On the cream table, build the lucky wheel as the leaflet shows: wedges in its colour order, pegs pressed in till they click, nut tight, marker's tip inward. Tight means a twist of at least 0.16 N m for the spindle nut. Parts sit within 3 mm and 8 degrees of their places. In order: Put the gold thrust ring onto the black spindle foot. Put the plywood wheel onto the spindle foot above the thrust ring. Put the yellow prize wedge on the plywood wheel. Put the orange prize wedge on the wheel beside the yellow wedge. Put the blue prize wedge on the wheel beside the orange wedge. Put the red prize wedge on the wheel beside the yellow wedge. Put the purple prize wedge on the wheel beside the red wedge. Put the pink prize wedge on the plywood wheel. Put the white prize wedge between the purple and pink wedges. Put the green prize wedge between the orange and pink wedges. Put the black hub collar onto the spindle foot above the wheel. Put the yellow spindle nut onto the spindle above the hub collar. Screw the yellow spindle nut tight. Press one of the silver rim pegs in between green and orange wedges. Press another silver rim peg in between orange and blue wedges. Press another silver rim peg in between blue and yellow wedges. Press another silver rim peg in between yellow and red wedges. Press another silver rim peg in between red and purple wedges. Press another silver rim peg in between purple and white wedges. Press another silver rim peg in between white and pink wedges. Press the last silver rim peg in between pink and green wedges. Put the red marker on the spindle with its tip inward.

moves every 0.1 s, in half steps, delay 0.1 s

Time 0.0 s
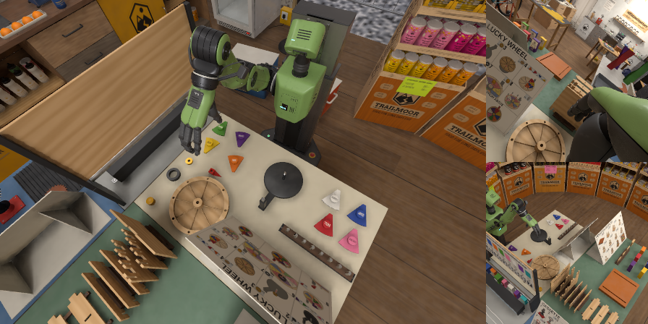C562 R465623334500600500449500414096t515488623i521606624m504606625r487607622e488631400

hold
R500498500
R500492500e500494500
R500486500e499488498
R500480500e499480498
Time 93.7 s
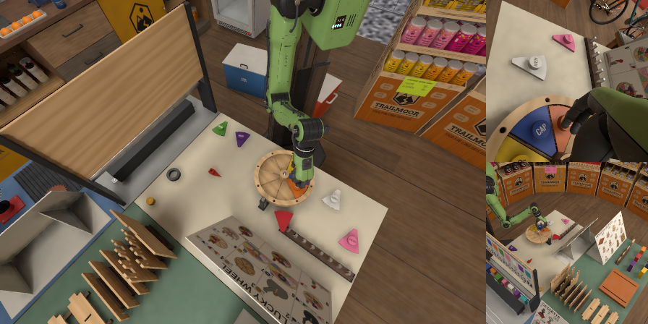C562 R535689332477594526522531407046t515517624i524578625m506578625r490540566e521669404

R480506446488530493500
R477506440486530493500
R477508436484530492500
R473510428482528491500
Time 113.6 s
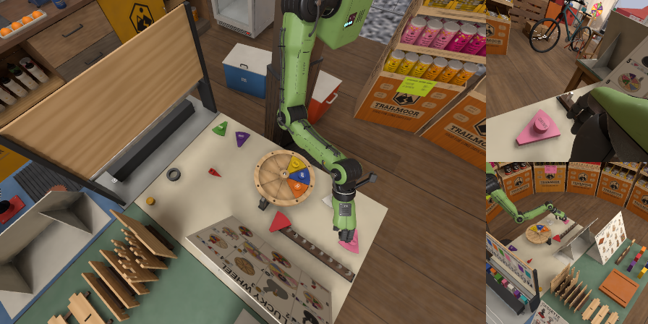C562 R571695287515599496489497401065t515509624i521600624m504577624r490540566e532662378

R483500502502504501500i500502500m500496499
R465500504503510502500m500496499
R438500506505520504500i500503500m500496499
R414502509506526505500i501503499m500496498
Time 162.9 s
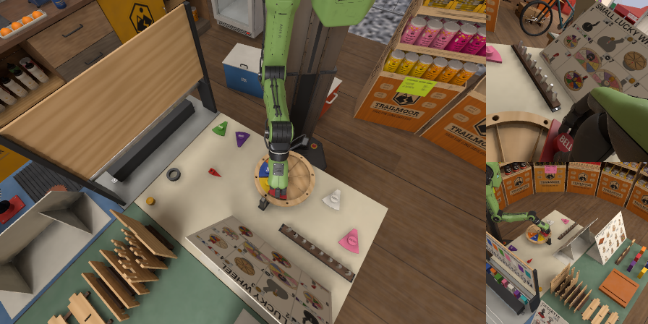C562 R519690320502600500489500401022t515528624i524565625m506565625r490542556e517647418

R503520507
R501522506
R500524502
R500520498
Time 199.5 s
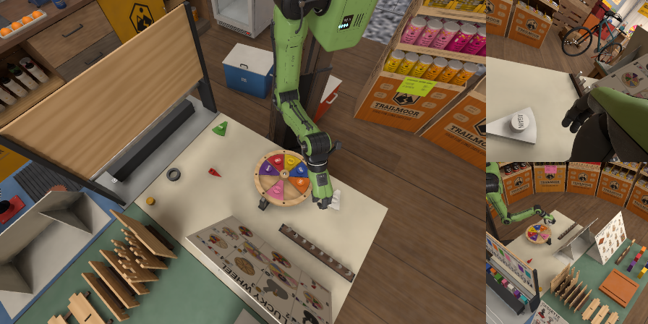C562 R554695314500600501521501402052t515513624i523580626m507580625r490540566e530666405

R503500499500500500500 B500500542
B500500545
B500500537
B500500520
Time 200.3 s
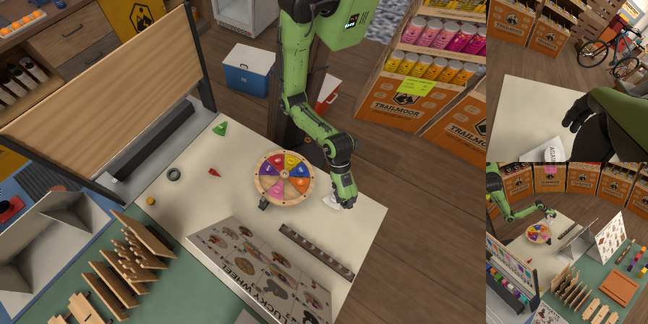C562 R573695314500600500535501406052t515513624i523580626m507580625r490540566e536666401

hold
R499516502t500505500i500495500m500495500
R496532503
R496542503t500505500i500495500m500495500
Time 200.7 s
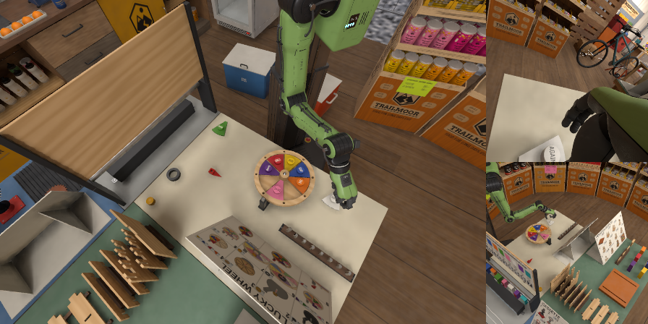C562 R573697314500600500535501406050t515514624i523579626m507579625r490540566e536666401

R497542501498500499500t500504500i500494500m500495500
R500536500t500504500i500494500m500495500
R500526500i500494500m500495500
R500514500t500504500i500494500m500495500
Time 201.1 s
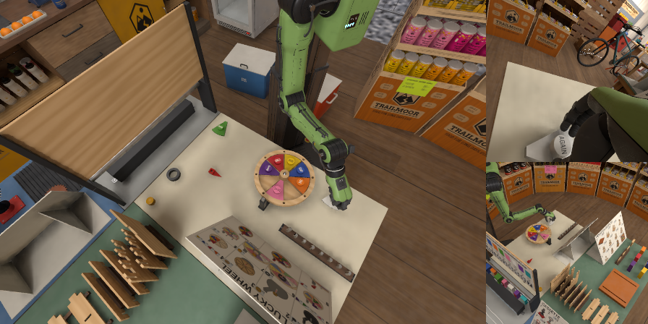C562 R573705314500600500534500406036t515520624i523572626m507572625r490540566e535667403

Ri500494500m500495500
Rt500504500i500494499m500495500
Rt500504500i500493499m500495500
Rt500499500i500496500m500495500
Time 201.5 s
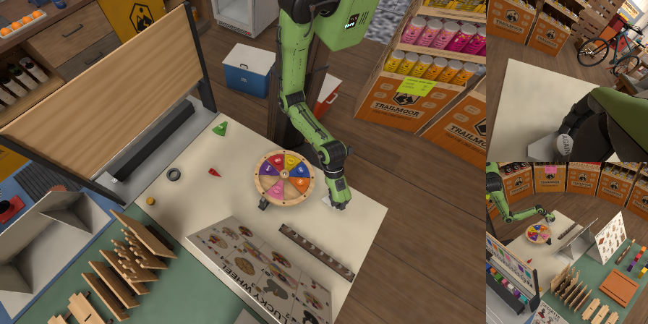C562 R573707314500600500534500406026t515524624i523564626m507566625r490540566e535667403

Rt500504499i500499499m500499499r500500499
Rt501510498i499497499m500498498r500500497
Rt501517496i499495498m499496497
Rt501515497m499494498r500500497
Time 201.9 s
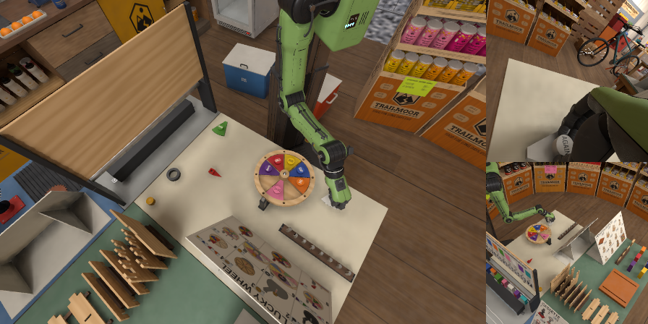C562 R573707314500600500535500406024t515524624i524563625m507564625r490540565e535667403

R500498500i499492498m500493498r500500497
R500486500r500500497
R496470503500502500500r500500497
R484452512500504500500r500501497
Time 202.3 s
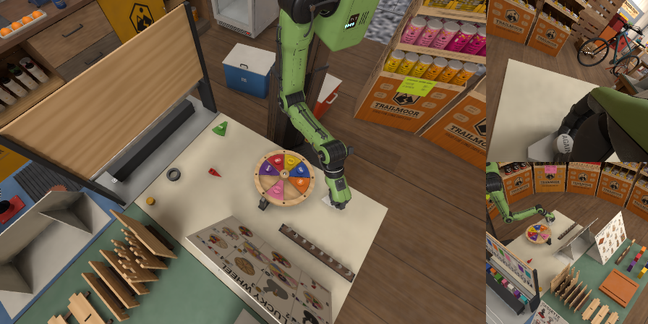C562 R573706314500600500534500406022t515526624i524563625m507564625r490540561e535667403

R468442526498508499500
R451442539498512499500r500501497
R439450549500516500500
R431464551499518502500
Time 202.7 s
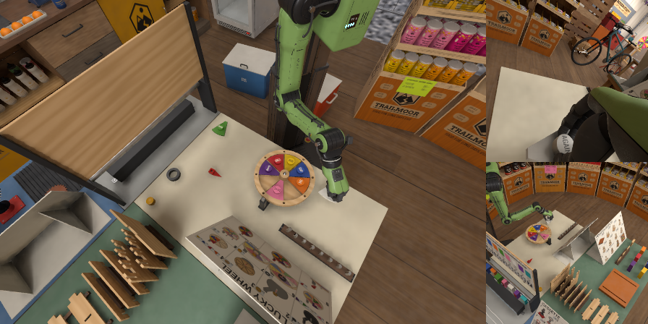C562 R566695319500600499529499404022t515526624i524562625m507564625r490541558e530667407

R427476554499518502500r500501499
R427480554501518503500
R430482553501518503500
R438486546501516503500
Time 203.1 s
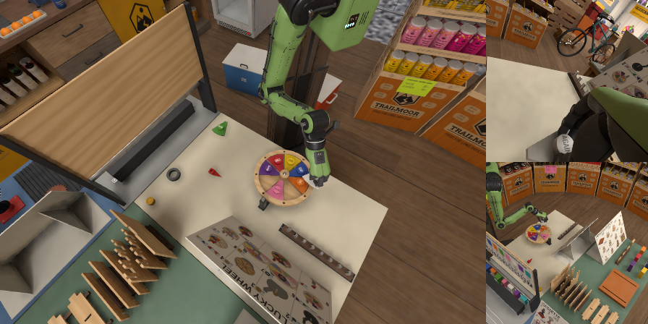C562 R551688331499600498516498401022t515526624i524562625m507564625r490542556e513666416

R450488537501514503500
R466490525
R481494515500506500500
R492498507
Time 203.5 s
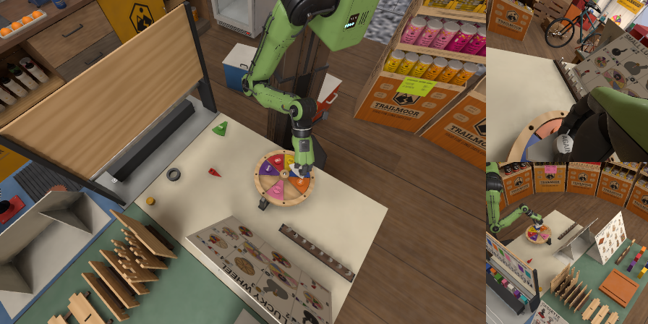C562 R540685339498600498506498400022t515526624i524562625m507564625r490543556e499661422

hold
hold
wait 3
R498500499
hold
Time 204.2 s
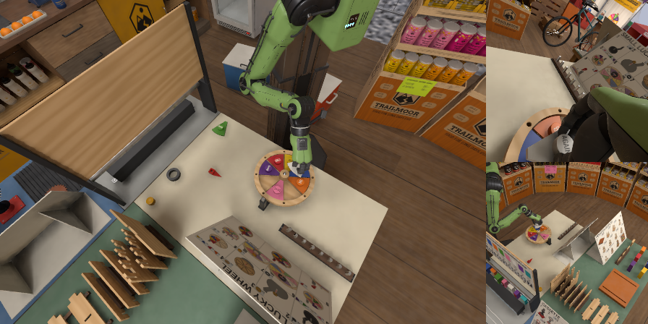C562 R539685340498600498504498400022t515526624i524562625m507564625r490543556e497660422

hold
hold
Rt502514497r500501500 B502500496
B508500484
B517500467
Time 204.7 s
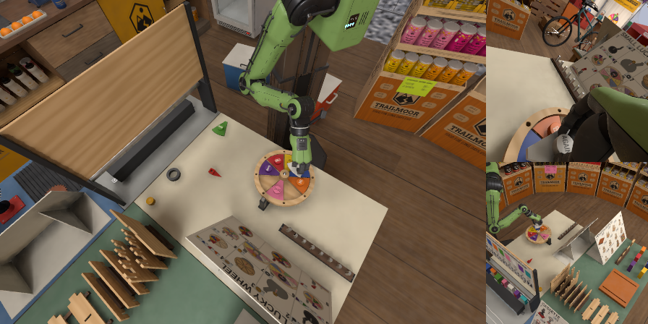C562 R539685340498600498504498400022t515526624i524562625m507564625r490543556e497660422

R499502497502500501500 B525499450
B531498439
R499500497 B534498434
B534498436
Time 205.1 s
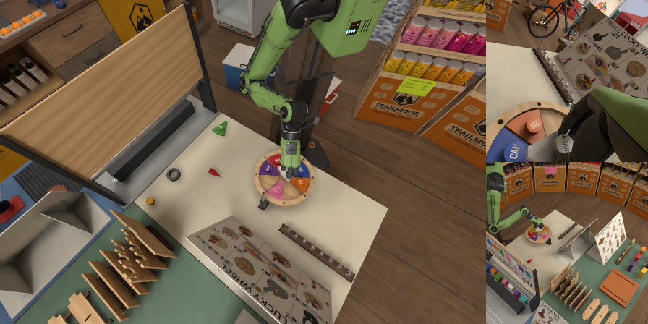C562 R527685335497600499490499400022t516526624i524562625m507564625r490543556e497660422

B530498440
B525499450
B518499466
B509500483
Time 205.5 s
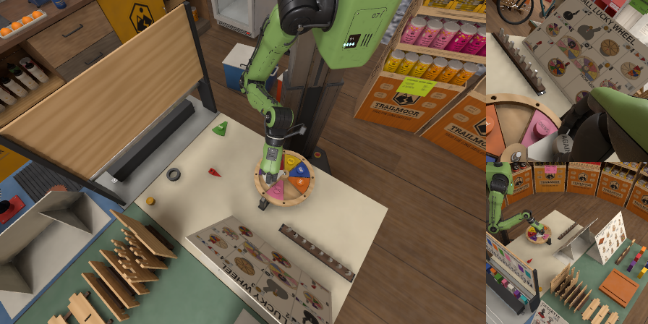C562 R510685330497600499472499404022t516526624i524562625m507564625r490543556e497660422

R502498502
R502498502
hold
hold
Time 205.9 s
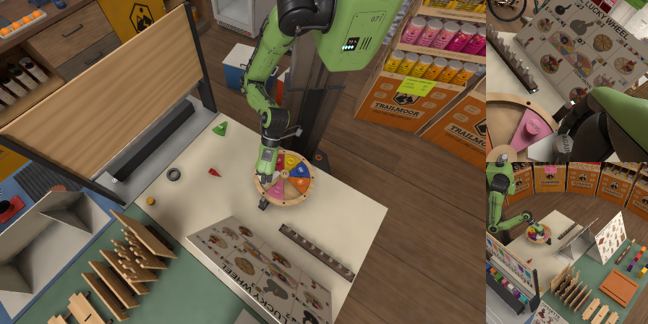C562 R509685331497600499470499405022t516526624i524562625m507564625r490543556e497660422

hold
hold
hold
R500508502
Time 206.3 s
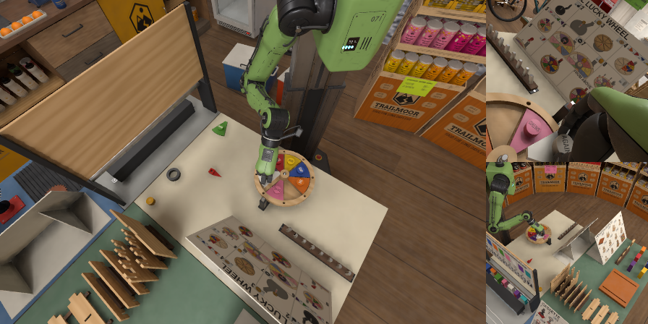C562 R509685330497600499470499405022t516526624i524562625m507564625r490543556e497660422

R500518500500500498500
R500524500500502498500
R500524500501502496500
R504524503
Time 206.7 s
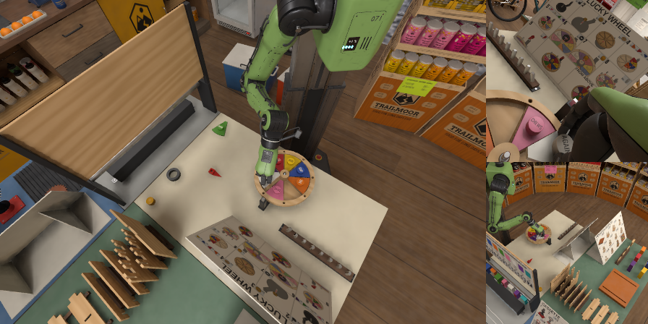C562 R509689330499600500469499405022t516526624i524562625m507564625r490543556e498660423

R508524503501500496500
R506524503
R502522500
R498518500
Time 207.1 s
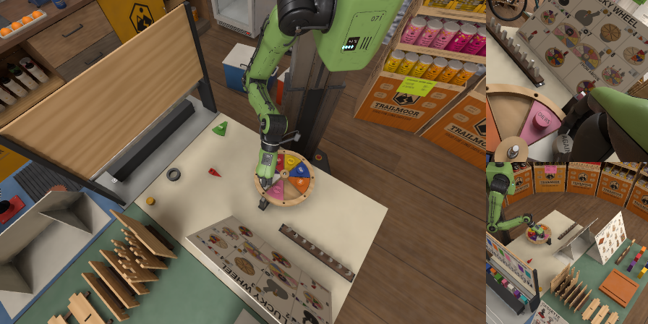C562 R510694331501600500469500405022t516526624i524562625m507564625r490543556e499660425

R496514499500500500500
R498512500
R500512500
hold
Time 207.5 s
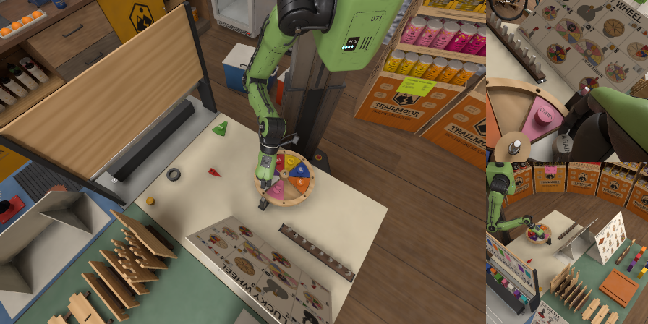C562 R509697331501600500469501405022t516526624i524562625m507564625r490543556e500660426

R500502500500500500500
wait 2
Rt501507498i499496499m500497499
R500498500t500501500i500499500m500499500
Rt500499500i500502500m500502500
R500496500t500498500i500503500m500503500
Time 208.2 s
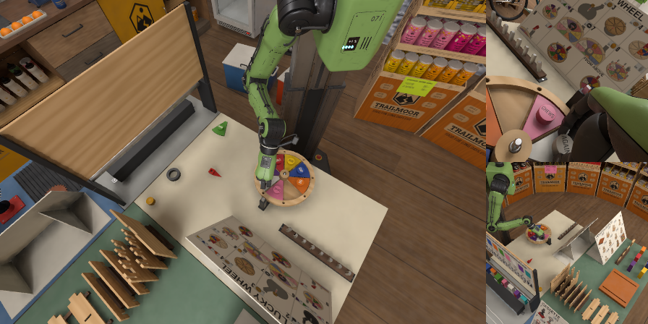C562 R509698331501600500469501405024t516524625i524563626m507564625r490543556e500660426

R500480500500502500500t500497500i500504500m500504500
R492468497500506500500t500493500i500510500m500508500r500499502
R466474487500518502500t500489500i500515500m500513500r500499505
R439488475500528502500t500492500r500499505
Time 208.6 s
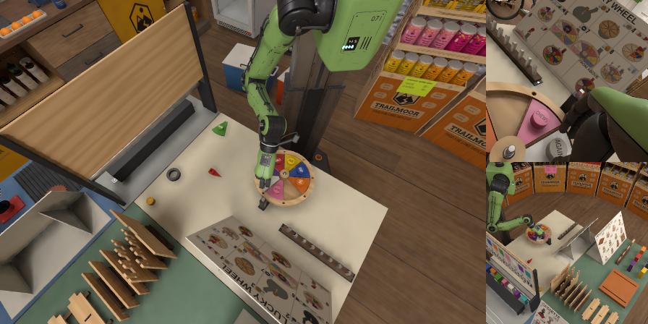C562 R508694330501600500466500406037t516519625i524571626m507571625r490543557e498660425

R432504471500530502500r500499505
R437512476500526500500r500499505
R454512485500520500500r500498504
R469506489500512500500r500499503
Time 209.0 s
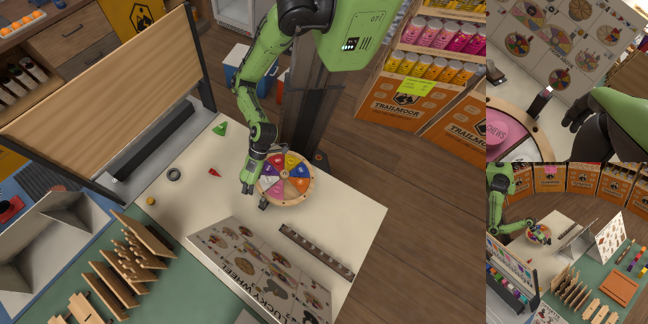C562 R494695325500600500447500415052t515513625i524581626m507580625r490541564e489657418

R485502494500506502500t500501500
hold
hold
R500500502500500500500
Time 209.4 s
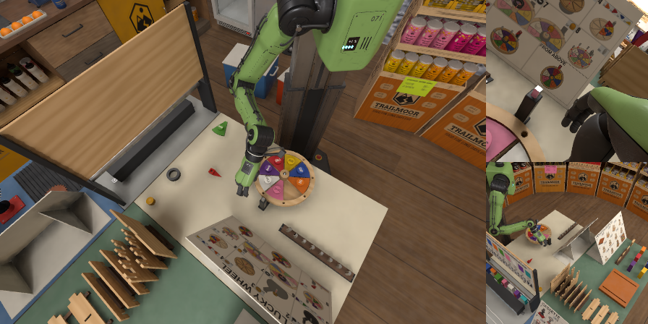C562 R491695324500600500444500417052t515513625i524581626m507580625r490540566e487656416

hold
B498500493
B494500480
B489500465
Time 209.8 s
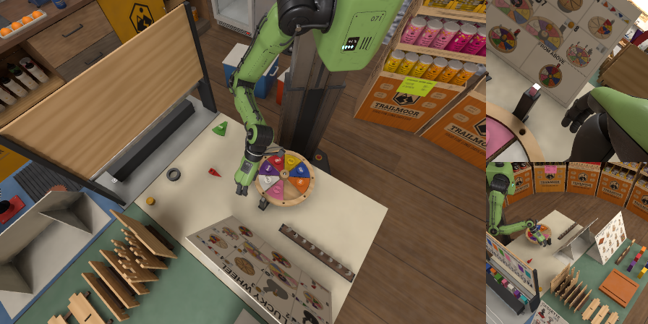C562 R490695326500600500443500418052t516513625i524581626m507580625r490540566e486656417

B485501453
R497498506 B482501443
B479501435
B477501430
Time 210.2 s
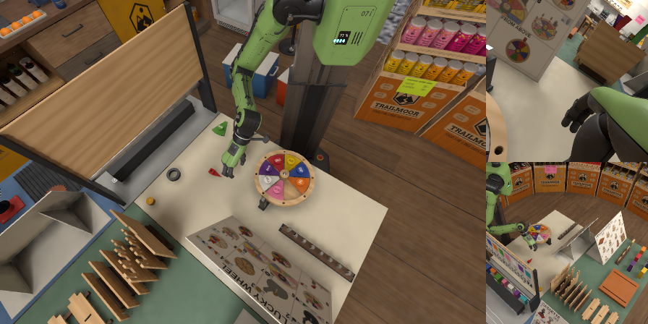C562 R476695346500600500431500428052t516513625i524581626m507580625r490540566e487656435

B477502426
B477502426
B478501431
B480501438
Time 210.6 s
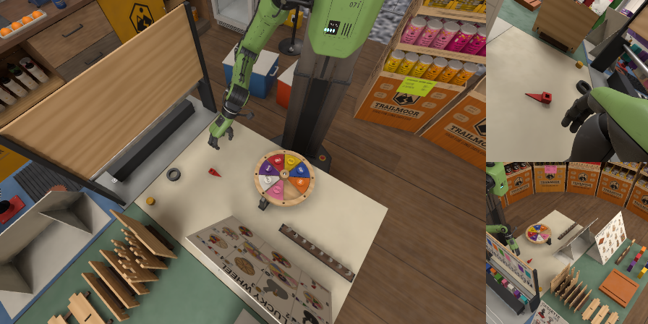C562 R463695379500600500417500445052t516513625i524581626m507580625r490540566e492656463

B483501444
B486501454
R499500498 B490501468
B494500482
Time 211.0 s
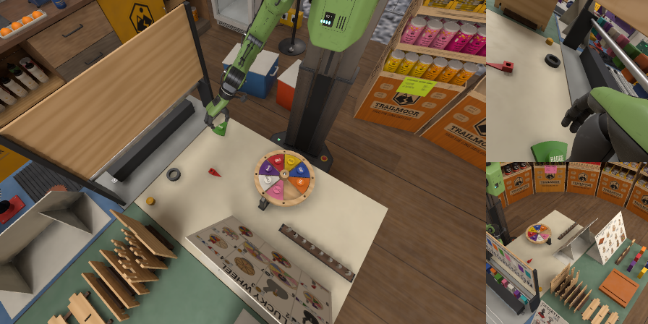C562 R458695403500600500409500458052t516513625i524581626m507580625r490540566e501656483

R500500496
hold
hold
hold
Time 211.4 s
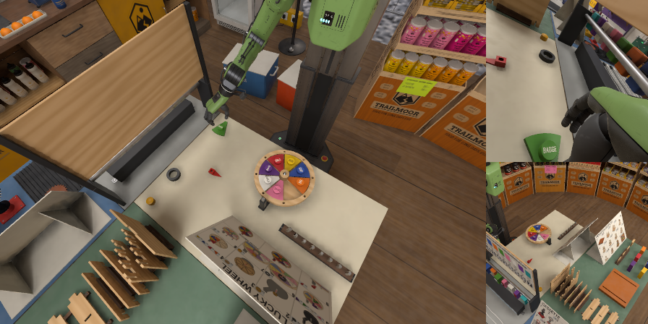C562 R458695405500600500408500460052t516513625i524581626m507580625r490540566e503656486

hold
R499516498500496500500t499503500i500497500m499496500
R498532496500492500500t499505500i500495500m500495500
R500542496500490500500t500505500i500495500m500495500
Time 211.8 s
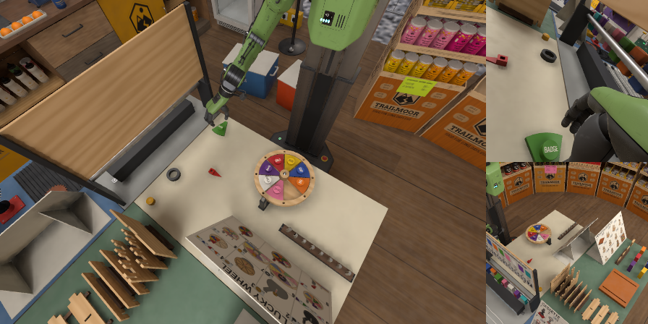C562 R457698405500600500409500458048t515515625i524579626m506578625r490540566e503656486

R500542496500490500500t500504500i500494500m500495500
R499534498500492500500t500504500i500494500m500495500
R500526500500494500500t500504500i500494500m500495500
R500514500t500504500i500494500m500495500
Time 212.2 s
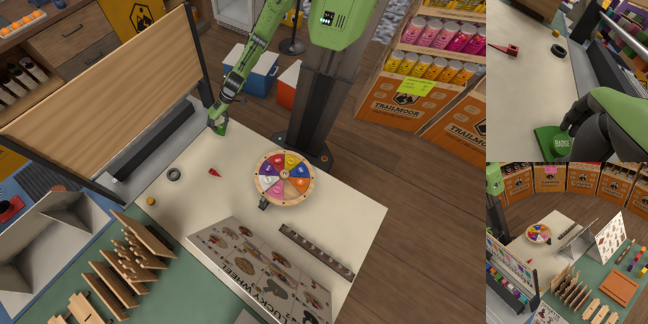C562 R457706405500600500412500452036t515520625i524571626m506571625r490540566e506657486

Rt500505500i500494500m500495500
Rt500505500i500493500m500495500
Rt500505500i500493500m500495500
Rt500501500i500498500m500495500
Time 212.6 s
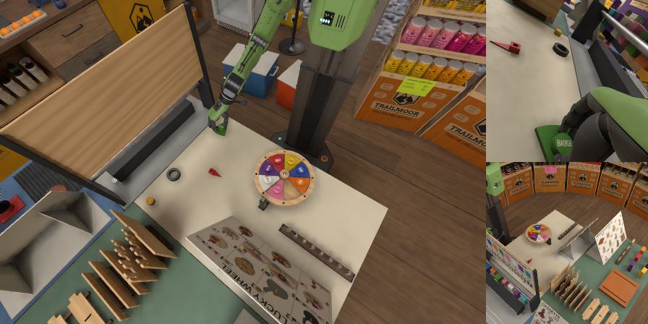C562 R457707405500600500413500452025t515525625i524564626m506564626r490540566e507658486

Ri499499499m500494500
Rt500506498i499494498m500499499
Rt501513497i499492498m500498498r500500498
Rt501515497m500497498r500500497
